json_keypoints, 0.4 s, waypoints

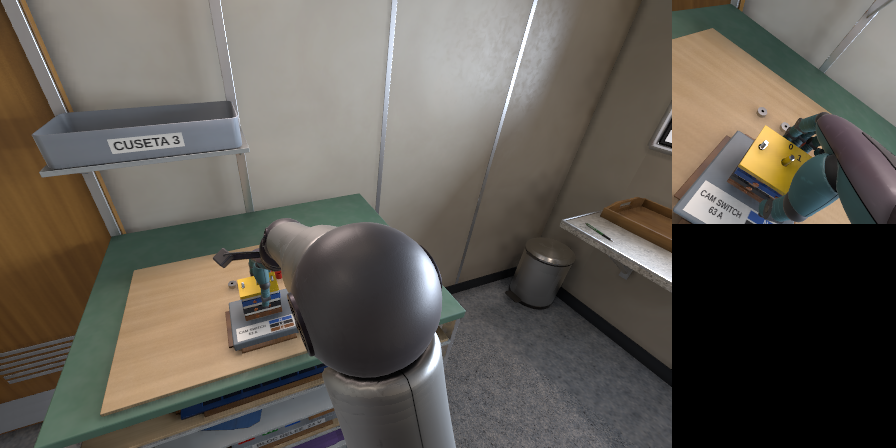R 587 102 98, 1 13 -99, 100 8 2, 73, tips 15 3 125, 21 90 126, 4 91 125, -13 91 121, -28 92 108. Base. Camera 26 124 626, 79 -29 -55, -34 -94 0
{"arm": {"points": [586.3, 86.2, 217.0, 541.0, 98.0, 97.1, 633.7, 105.3, 98.9], "thumb": [15.0, 2.6, 124.8], "index": [20.5, 90.4, 125.6], "middle": [4.0, 90.9, 125.4], "ring": [-12.7, 90.7, 121.1], "little": [-28.0, 91.9, 108.3]}, "base": [0.0, 0.0, 0.000]}

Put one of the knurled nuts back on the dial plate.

{"arm": {"points": [587.2, 102.1, 276.2, 541.4, 102.2, 156.1, 633.3, 102.5, 156.3], "thumb": [15.1, 2.6, 124.8], "index": [21.4, 90.6, 125.6], "middle": [4.0, 90.0, 125.5], "ring": [-12.7, 90.9, 121.1], "little": [-28.0, 92.2, 108.4]}, "base": [0.1, 0.0, 0.000]}
